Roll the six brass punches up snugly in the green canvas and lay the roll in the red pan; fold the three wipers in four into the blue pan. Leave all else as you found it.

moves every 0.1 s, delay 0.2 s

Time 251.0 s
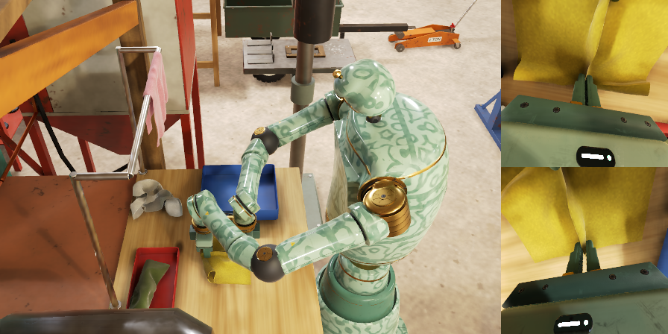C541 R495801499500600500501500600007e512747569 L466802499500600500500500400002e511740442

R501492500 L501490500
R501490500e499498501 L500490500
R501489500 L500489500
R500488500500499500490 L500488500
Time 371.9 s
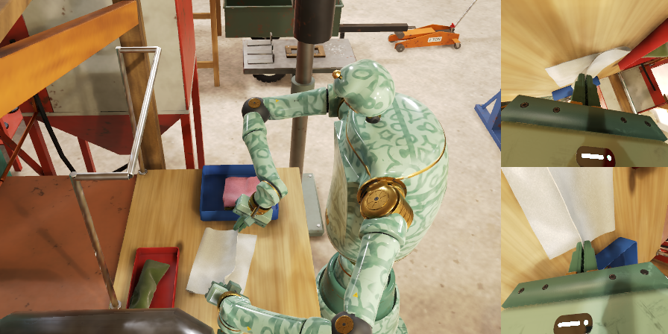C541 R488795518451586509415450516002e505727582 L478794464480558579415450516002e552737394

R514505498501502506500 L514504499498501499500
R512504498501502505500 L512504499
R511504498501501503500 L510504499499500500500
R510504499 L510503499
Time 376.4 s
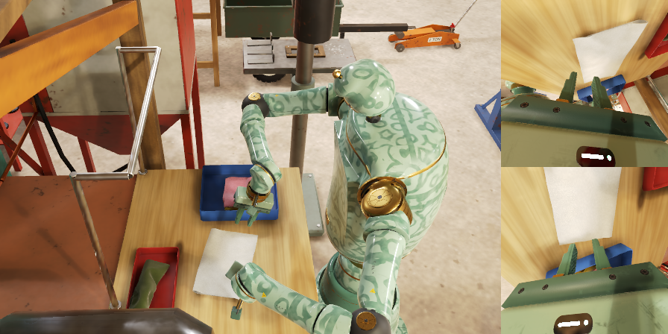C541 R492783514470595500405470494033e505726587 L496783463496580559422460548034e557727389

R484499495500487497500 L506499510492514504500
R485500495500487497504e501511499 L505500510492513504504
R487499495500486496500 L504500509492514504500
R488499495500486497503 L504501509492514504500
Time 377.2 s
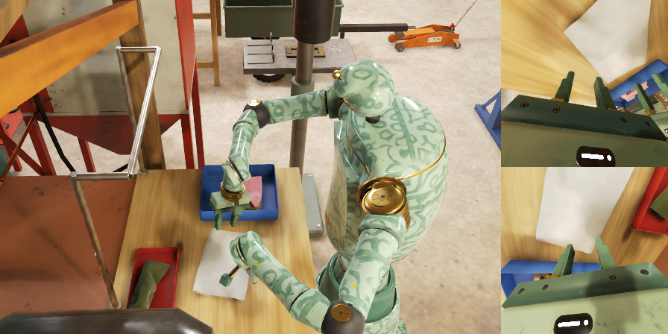C541 R479783510484598492413482455040e506732584 L500783471505592538455468583041e544728396

R491502494503485499500 L500503510494511503500
R491503493502484499503 L500503510494511503500
R492505493502484499500 L499504510494510504500
R493505492503485499500 L499506511493511504504
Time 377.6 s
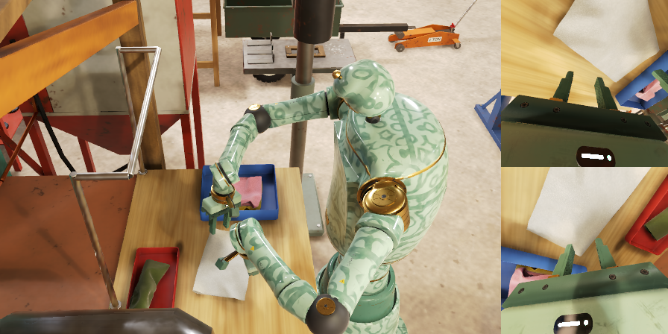C541 R474784507490599493427488432043e506733578 L500784476506596527475475594041e536729400

R493506491503485499500 L499507511493511503500
R493507490503484499500 L498507511494511503503
R494508490503484500500 L497508511494511504500
R494508489502485500504 L497508511494511504500
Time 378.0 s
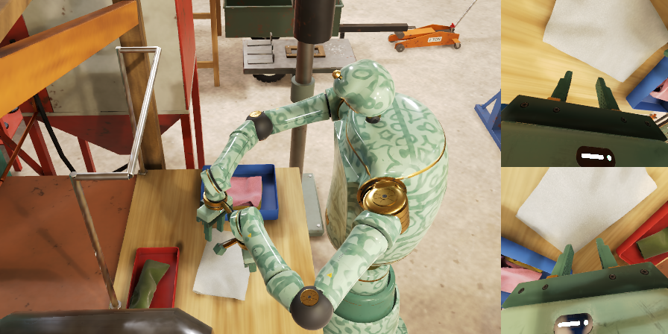C541 R470787503494600496446493416043e508735569 L499788481504599516492484598045e529730407

R495509489502485499500 L496509512494511504500
R496510489503484499500 L496509512494511504500
R496510488503484499500 L495510512494511503503
R498509489502486499500 L495509511494510503500
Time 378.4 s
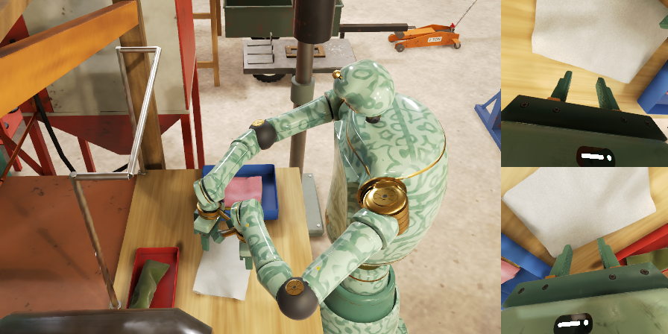C541 R468791499497600498464497407047e511736559 L497791485501600508508492599045e523732415

R499506493501492500500 L497505507496506502500
R500502498501497501500
L500499500500500501500
L501499500
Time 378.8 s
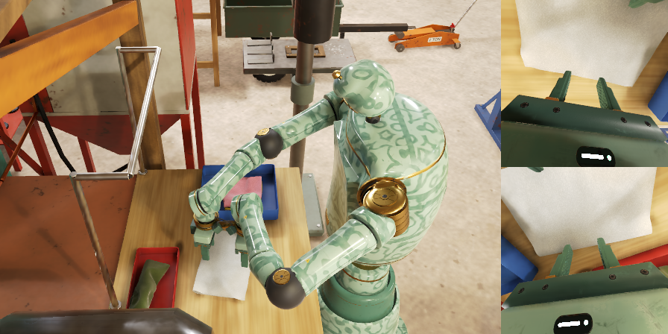C541 R467794495498600501480500402047e514735550 L496794489498600500519500598048e519733420

R500499500
R500500500 L500501500
R500507498500500501500 L500508499
R499514497500500502500 L500514498500500501500
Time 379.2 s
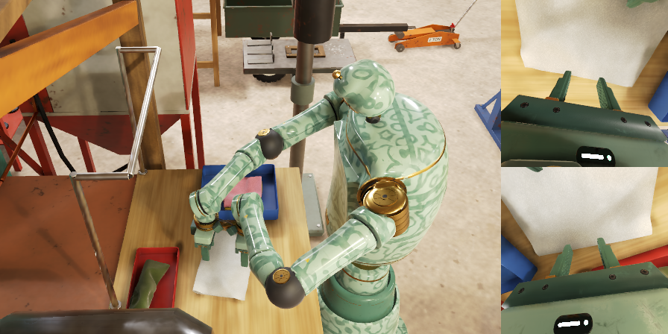C541 R467794495498600501481501402047e514735551 L496794489497600501519500598048e519734420

R499515497500500503500 L500515498501500502500
R499512498500500503500 L500512499501500502500
R500509499500500502500 L501508500
R500506500 L501506500
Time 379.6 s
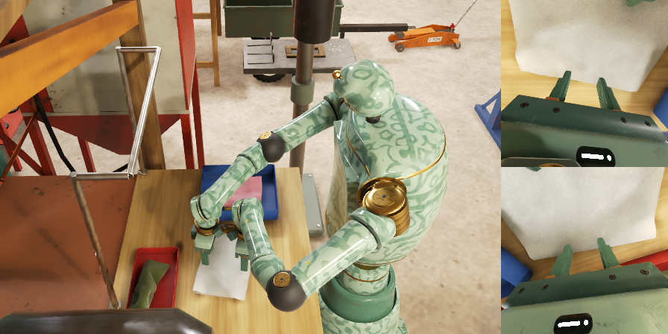C541 R466800494495600501481500402047e516738548 L495800488496600501519500598048e521738419

R500504500 L500504500
R500503500 L500503500
R500502500 L501502500500500500497
R500503500 L500502500
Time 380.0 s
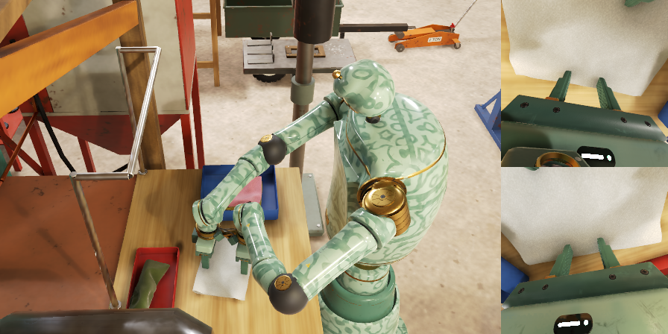C541 R466802494494600501481500402047e517738548 L495803488495600501519500598048e521739419

L500502500
hold
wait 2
L500502500500500500503
hold
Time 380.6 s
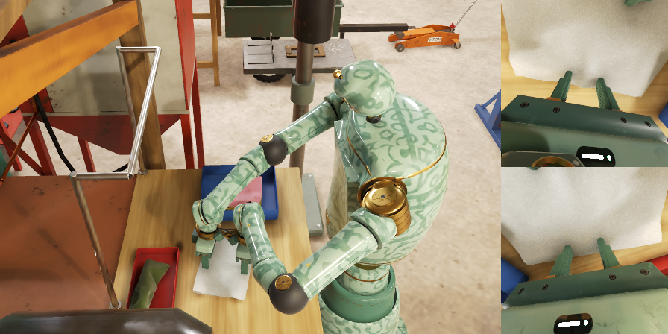C541 R466802494493600501481500402047e517738547 L495803489495600501520500598046e521739419

L500502500500500500497
hold
R500503500500500500496 L500502500500500500497
hold
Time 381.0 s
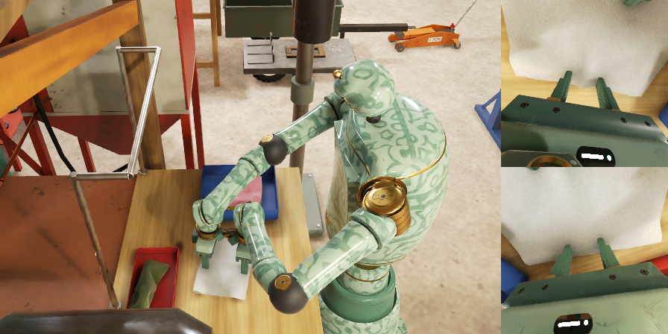C541 R466802494493600501481500402047e517738547 L495803489495600501520500598046e521739420

hold
hold
R501503501501500500496 L500502499500500500496
hold
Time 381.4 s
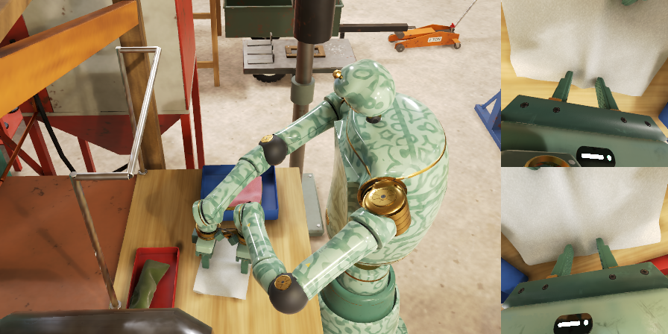C541 R466802494493600501481500402043e517738547 L495803489495600501520500598043e521739420

hold
R500503501
R500503501500501500495 L500502499500500500496
hold
hold
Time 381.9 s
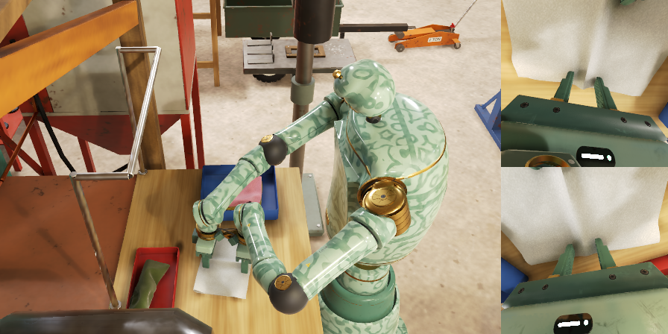C541 R466802493493600501481500402035e517738547 L495803489495600501520500598035e521739420

hold
R500503501501500500496 L500502500500500500496
hold
hold
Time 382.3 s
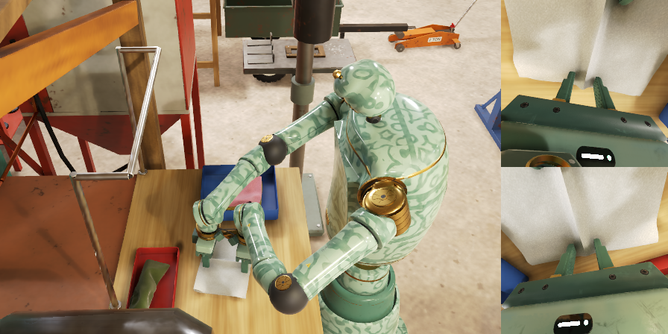C541 R466802493493600501480500402032e517738547 L495803489495600501520500598032e521739420

hold
R500503501500500500496 L500502500500500500495
hold
hold
